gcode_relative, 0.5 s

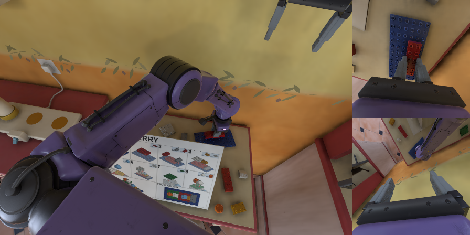R 567 -40 528, 0 0 -100, 0 100 0, 94. L 548 44 47, 0 1 -100, 83 56 0, 25. Base. Camera 114 33 738, 51 26 -82, 46 -89 0

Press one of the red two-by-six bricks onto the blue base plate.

T2 G91 G1 X-1.6 Y-1.2 Z-5.7 A-0.4 B-0.2 C0.5 S13.5
